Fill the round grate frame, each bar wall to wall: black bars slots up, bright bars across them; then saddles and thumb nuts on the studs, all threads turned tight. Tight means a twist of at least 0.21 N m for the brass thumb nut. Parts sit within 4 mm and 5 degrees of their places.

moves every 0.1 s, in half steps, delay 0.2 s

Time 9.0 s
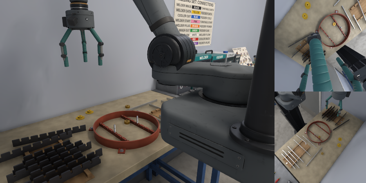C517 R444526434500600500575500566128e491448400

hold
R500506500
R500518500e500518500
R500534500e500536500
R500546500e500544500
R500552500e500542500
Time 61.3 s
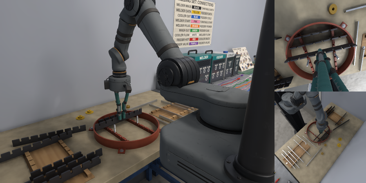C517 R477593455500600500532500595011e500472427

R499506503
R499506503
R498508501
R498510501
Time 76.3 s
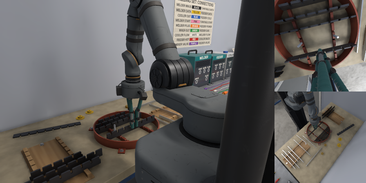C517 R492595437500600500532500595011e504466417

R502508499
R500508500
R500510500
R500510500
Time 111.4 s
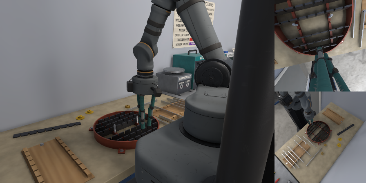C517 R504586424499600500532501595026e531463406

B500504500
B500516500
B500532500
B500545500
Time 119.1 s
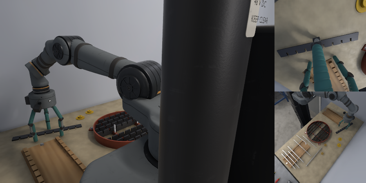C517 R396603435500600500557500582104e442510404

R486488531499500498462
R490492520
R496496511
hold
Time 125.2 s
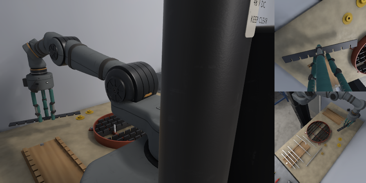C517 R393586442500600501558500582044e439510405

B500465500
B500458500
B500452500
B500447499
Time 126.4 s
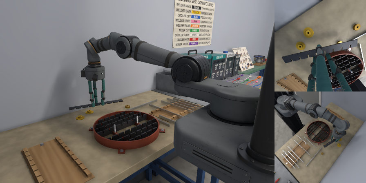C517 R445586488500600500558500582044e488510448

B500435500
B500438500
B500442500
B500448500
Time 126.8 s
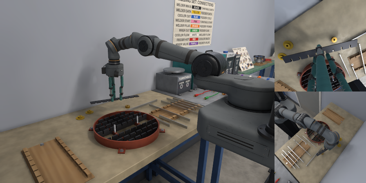C517 R468586507500600500558500582044e511510468

B500453500
B500459500
B500466500
B500474500
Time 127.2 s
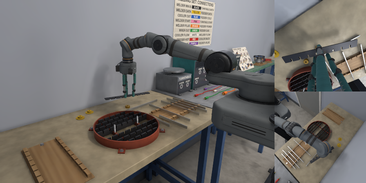C517 R485586522500600500558500582044e529510484

B500481500
B500489500
hold
R499498498
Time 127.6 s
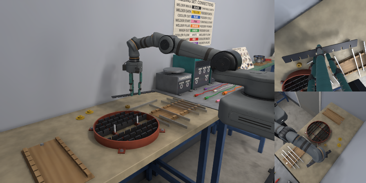C517 R493586529499600500558500582044e538510492

hold
hold
hold
R499498478500498500500
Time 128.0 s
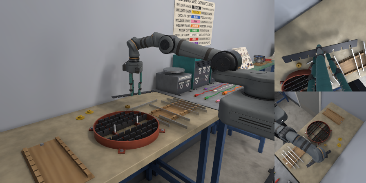C517 R493586529500600500558500582044e539510492

R493498452500496500500
R492496426500492500500
R493494410500490500500
R494496401500490500500
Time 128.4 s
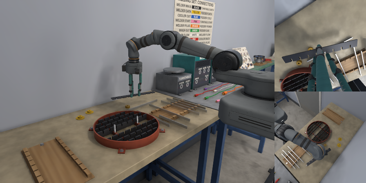C517 R492587523500600501556500583044e540505490

R493496400500490500500
R493496400497490499500
R493496400497490499500
R491498400499490498500
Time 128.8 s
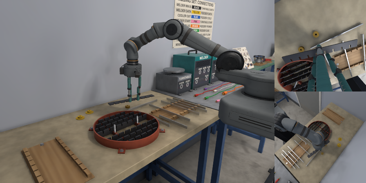C517 R490586501499600501549499587044e541493479

R491498400500490500500
R491498400500490500500
R491498400497490499500
R491498400497490499500
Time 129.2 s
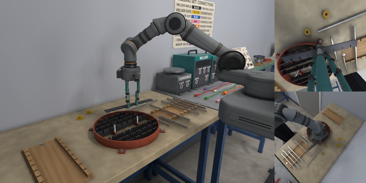C517 R488586479499600501542499591044e540487467

R492498402500490500500
R493498409500492500500e495500452
R493498419500492500500
R495504443498494501500
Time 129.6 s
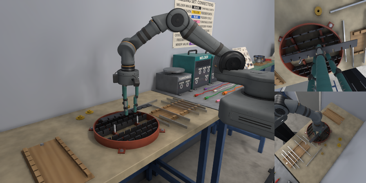C517 R487586459500600501536500593044e539485455

R496510464498496501500
R500506485
hold
hold
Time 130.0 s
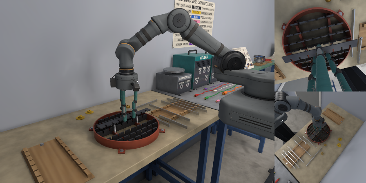C517 R485588445499600500532500595044e537486448

R500498500
hold
hold
hold
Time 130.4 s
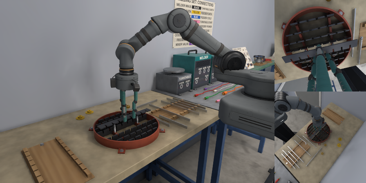C517 R485588445499600500532500595044e537486448

R500498500
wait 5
R499498498
R501502497
R501504497502500499500
R501504497
R500504496
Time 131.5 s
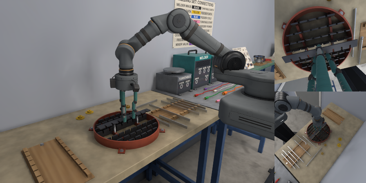C517 R485588445499600500532500595044e537486447

R501504497
R500506500
R500506500
R501506502
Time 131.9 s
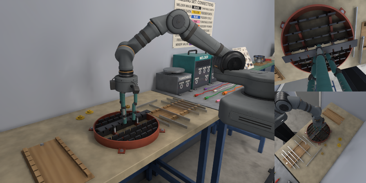C517 R485590444500600501532499595044e536487447

hold
R500498500
hold
hold
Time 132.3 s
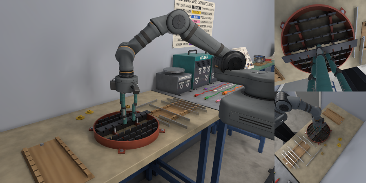C517 R485590444499600501532499595044e536487447

hold
hold
hold
R500500500500500500511
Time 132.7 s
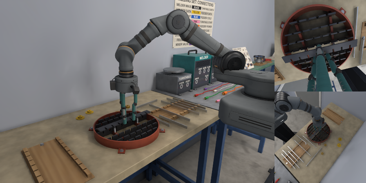C517 R485590444500600501532499595044e536487447

hold
hold
hold
hold
hold
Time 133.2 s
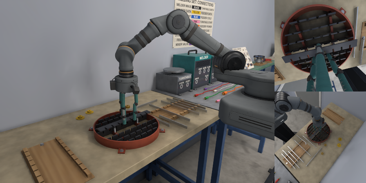C517 R485590444500600501532499595055e536487447

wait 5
R501500502
hold
hold
hold
R501484497
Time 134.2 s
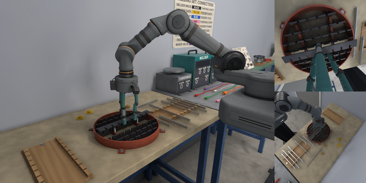C517 R485590445500600501532499595055e536487447

R501468497502500499500
R504474498513500505500
R507488497527498510500
R510494493532498512500
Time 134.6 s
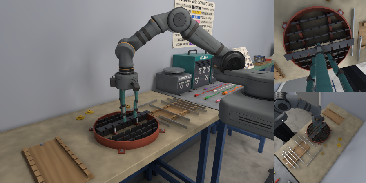C517 R485586444499600503532498595055e537485446

R507496492535498513500
R507498492535498513500
R507498492533496513469
R507498492528498518500
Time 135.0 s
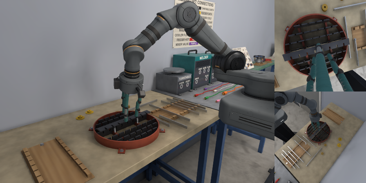C517 R487585443490596526532478592055e542481438

R506500495524498524500
R506502495522498527500
R506504493520498528500
R505504491518496529500
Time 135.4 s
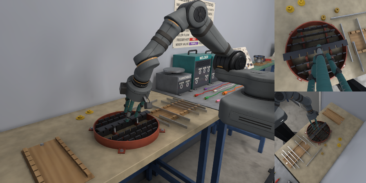C517 R489585442475586545535465587040e546482428

R505504491518496529500
R504504494519498531500
R502508495518498529500
R501518497510498517500
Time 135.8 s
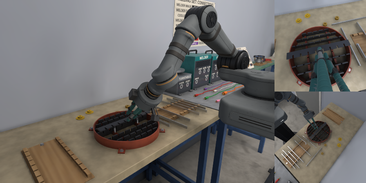C517 R490586440456571555541461583024e553487421

R498526501
R496518502501500502500
hold
R502500499
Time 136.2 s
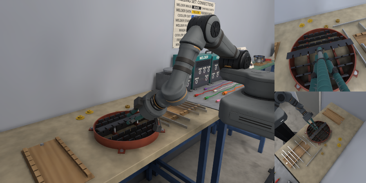C517 R490590440448562559545461580024e554494416

hold
hold
hold
hold
hold
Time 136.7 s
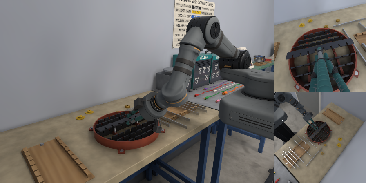C517 R490590440448561559545461580024e554495415

R494506505
R490512511499500498500
R490514511
R492510511
hold
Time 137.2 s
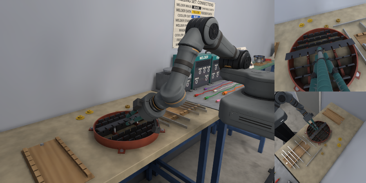C517 R489591441448562559544460580024e553496416

hold
hold
R500500500500500500476
hold
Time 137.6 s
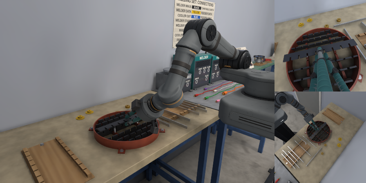C517 R488592442448562559545461580024e552497417

hold
hold
hold
hold
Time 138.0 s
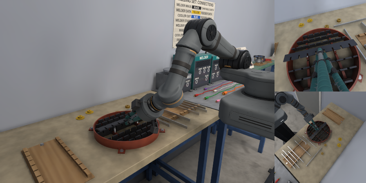C517 R488592442448562559545460580016e552497417

hold
hold
hold
R502484499
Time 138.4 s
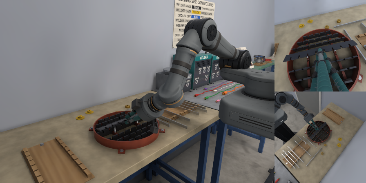C517 R487591442448561560545460580013e552497417

R502460499
R501450497496500497500
R500448500494500496500
R499464503486502489500
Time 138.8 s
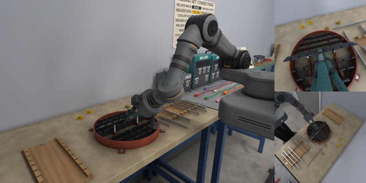C517 R488586442448562559544461581011e553494418

R499484503477502480500
R498496501474500477500
R498498501474500477500
R498500501474500477500
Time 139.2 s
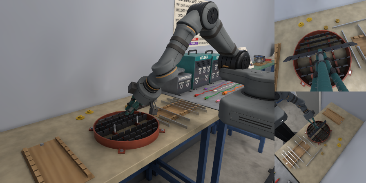C517 R488580443457575550540467585011e555483425

R498500501474500477500
R498500501472500478500
R498500501472500478500
R498500501474500477500
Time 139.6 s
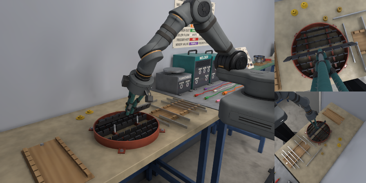C517 R487581443472590533535478591011e551477433

R498500501474500477500
R498504501472500478500
R498508501473500480500
R500514500482500484500
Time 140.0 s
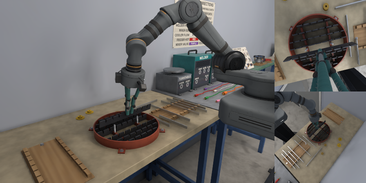C517 R487581443488598515532490594011e545477441

R500520500489500492500
R500514500
hold
hold
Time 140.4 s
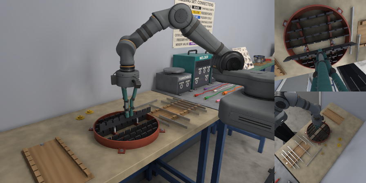C517 R487585443500600500531500595011e538482446

hold
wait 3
R502500499
R500504500
R500506500
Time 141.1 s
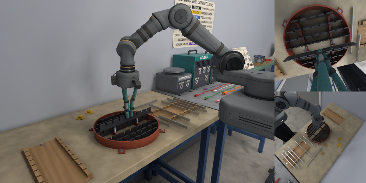C517 R487585443499600500532500595011e538482446

R498508501
R500508500499500498500
R501506502
R499506503
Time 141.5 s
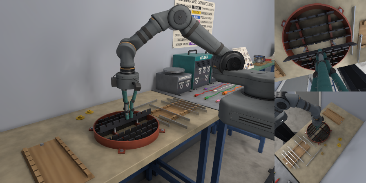C517 R487586443500600500532500595011e538483446

R498508501
R500508500
R500508500
R502508499
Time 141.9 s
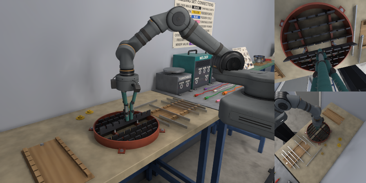C517 R487589444501600499532501595011e536484446

R504508498
R503508496
R503508496502500499500
R505508496
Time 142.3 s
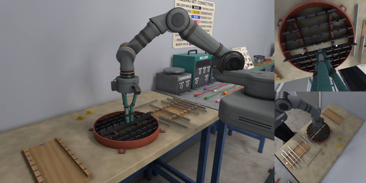C517 R487591443500600499532501595011e536485446

R505506496
R504506498
R502508499
R500510500
